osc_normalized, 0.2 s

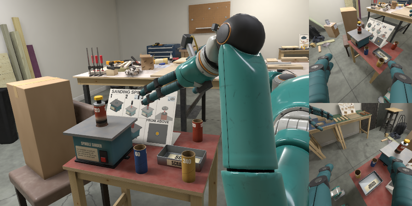R 388 -31 1157, 41 70 -58, 88 -48 5, 126, tips 0 -75 146, 12 74 147, -12 74 147. L 358 343 1134, 71 -45 -54, -56 -83 -6, 126, tips 0 75 145, 12 -74 147, -12 -74 147. Base. Camera 133 857 1279, 45 -84 -29, -89 -46 -6

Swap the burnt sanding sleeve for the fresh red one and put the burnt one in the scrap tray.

[0.000, 0.000, 0.000, 0.000, 0.000, 0.000, -1.00, 0.000, 0.000, 0.000, 0.000, 0.000, 0.000, 0.000, 0.000, 0.000, 0.000, 0.000, 0.000, 0.000, 0.000, 0.000, -1.00, 0.000, 0.000, 0.000, 0.000, 0.000, 0.000, 0.000, 0.000, 0.000, 0.011, 0.071, -0.030]
